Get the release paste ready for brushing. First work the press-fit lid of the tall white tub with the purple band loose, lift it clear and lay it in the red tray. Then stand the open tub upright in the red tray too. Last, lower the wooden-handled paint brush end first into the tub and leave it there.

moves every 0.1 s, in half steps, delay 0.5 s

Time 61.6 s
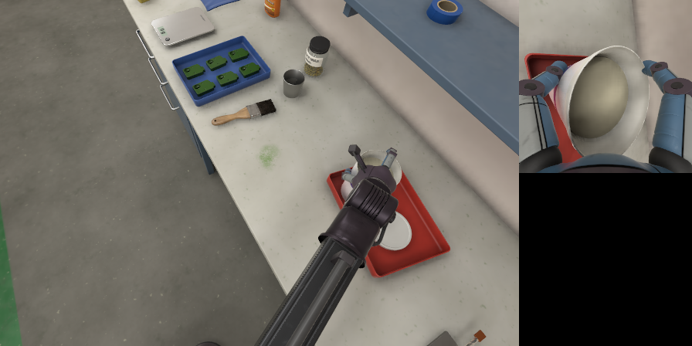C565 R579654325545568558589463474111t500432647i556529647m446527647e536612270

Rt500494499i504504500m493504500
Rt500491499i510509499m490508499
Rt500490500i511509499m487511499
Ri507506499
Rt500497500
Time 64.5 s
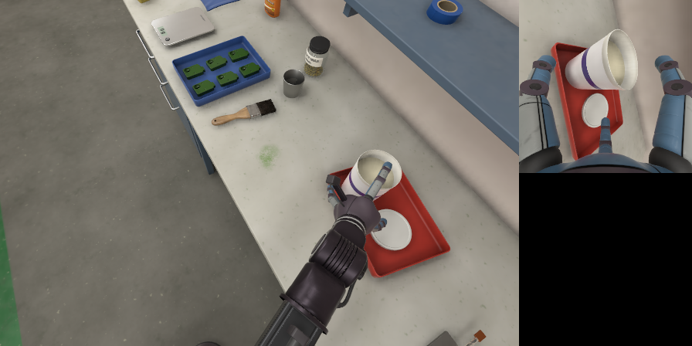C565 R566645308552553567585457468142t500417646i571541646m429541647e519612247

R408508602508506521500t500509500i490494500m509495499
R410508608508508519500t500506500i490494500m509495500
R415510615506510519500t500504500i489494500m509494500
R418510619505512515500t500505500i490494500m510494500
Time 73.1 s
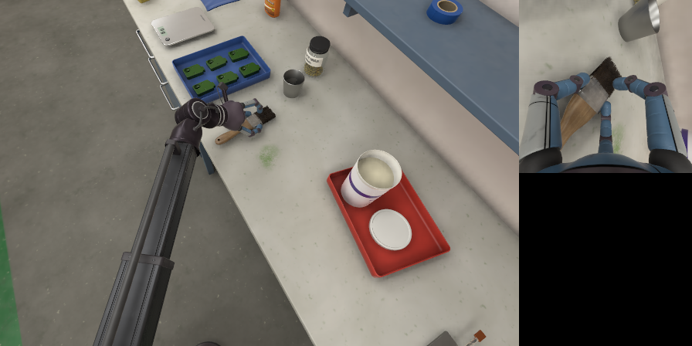C565 R501674387566559547574460446045t500465647i519511643m470519647e457638333

Rt500499500i502501501m499500500
Rt500498500i503501500m498500500
Rt500498500i503502500m498500500
Rt500498500i503502500m498501500
Rt500494500i510506502m494503500
Rt500491500i516509503m492504500
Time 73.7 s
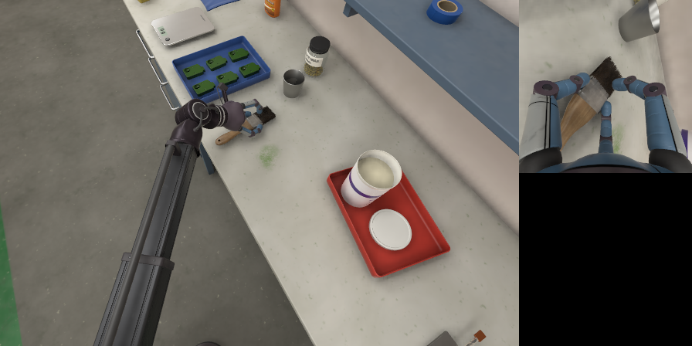C565 R501674387566559547574460446045t500465647i517510643m470519647e457638333

Rt500494500i515509503m494502500
Ri511506502m498500500
hold
hold
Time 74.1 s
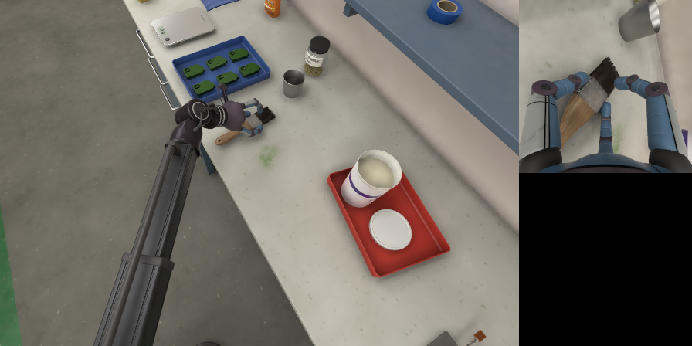C565 R501674387566559547574460446051t500462647i521512643m467520647e457638333

hold
Ri501501500
hold
hold
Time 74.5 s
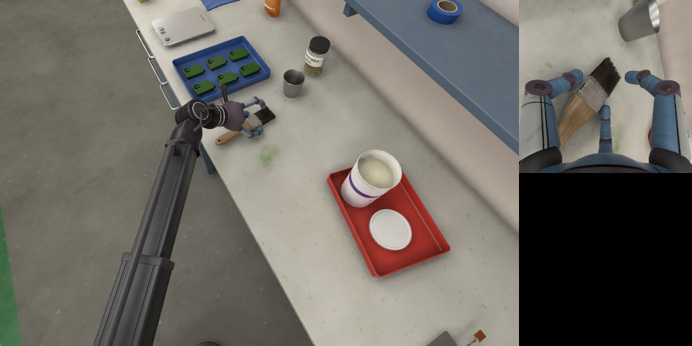C565 R501674387566559547574460446072t500455647i536521646m461523647e457638333

R500500500
R500490500e500490500
R500476500e500476500
R500456500e500460498
R500440500e498448498
R500428500e497442496
R500428500e498440498
R500430500e498440498
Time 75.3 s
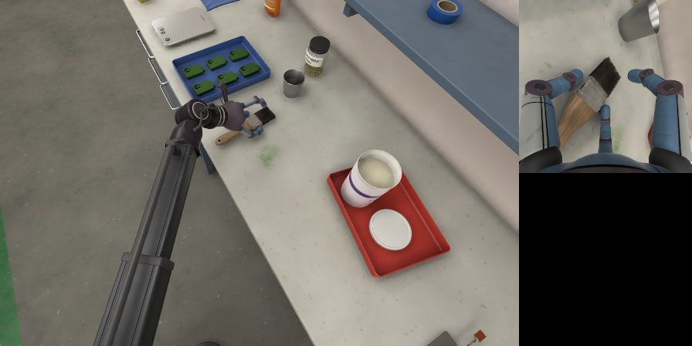C565 R501674387566558547574460446074t500455647i539522647m461523647e457638333

R500434500e500440500
R500434500e500440500
R500436500e500440500
R500438500496500503500e500440500
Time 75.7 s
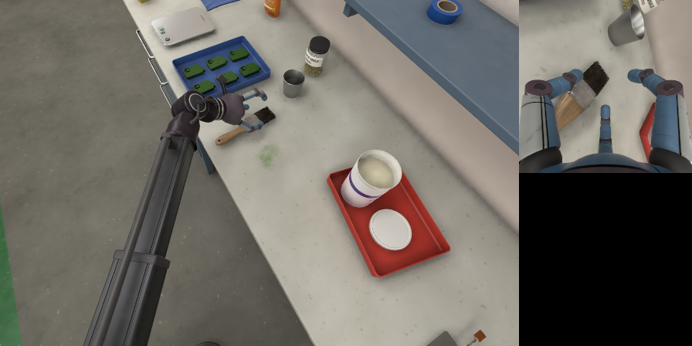C565 R501665387567557547573460445074t500455647i539523647m461523647e457631333

R500446500e503440504
R500462500e503456504
hold
hold
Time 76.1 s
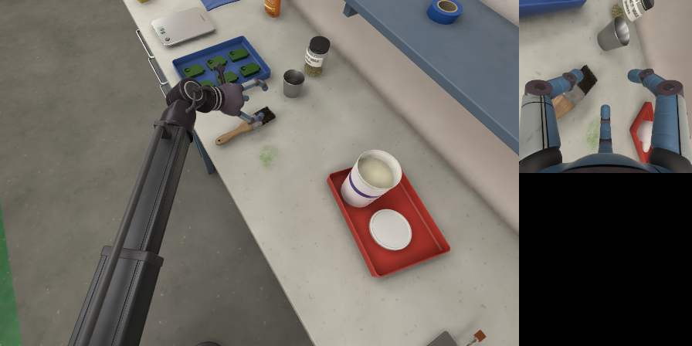C565 R501654387567557547573459445074t500455647i539523647m461523647e457621333

hold
hold
R496514493500502512500t500505500i496497500m505497500
R493530483498504523500
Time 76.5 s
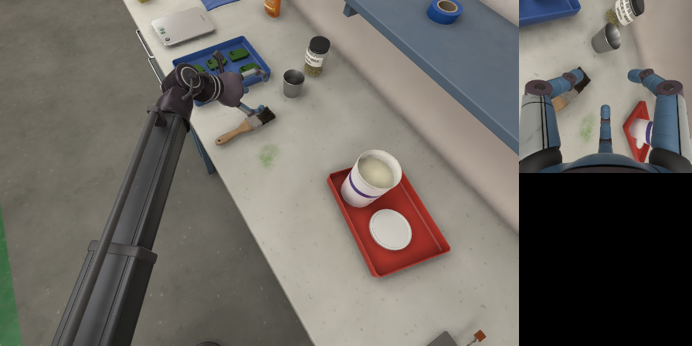C565 R501646387566559546574459446074t500455647i539523647m461523647e457610334

R489548474497506537500t500506500i496497500
R483556469495508544500t500502499m503499499
R479558467493510548500t500506499i493496499m508496498
R475556468491512549500t500502499i498499499m503498499
R471552469489514547500t500506499i493497498m506496498
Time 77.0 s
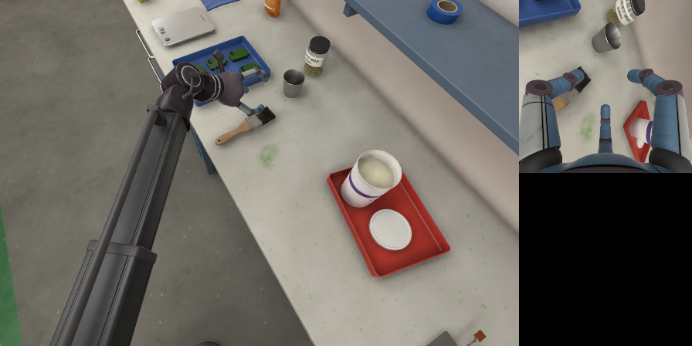C565 R501648386564562546575463445067t500458647i537521647m464521647e458610333

R472550471487516546500t500498501i501501501m497501501
R468546472482516544500t500498501i502501501
R466542474480518543500
R465536477478518543500
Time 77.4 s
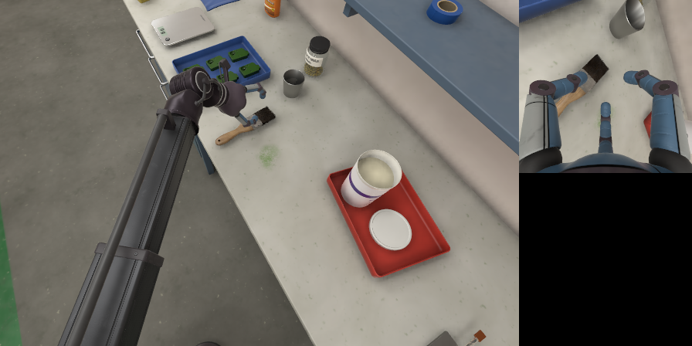C565 R498656381551575542579478443057t500463646i532518646m469518646e462610331

R463532479475520540500
R466526482475520538500
R466520484474518534500
R471514487475516529500
